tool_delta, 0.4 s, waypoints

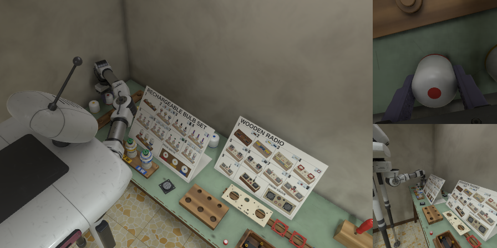R -374 1170 1226, 2 100 0, -62 1 -79, 50. Base. Camera 1199, 5 74 67, 100 -7 0

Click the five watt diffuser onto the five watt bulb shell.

R503502454500500491490 B500500500
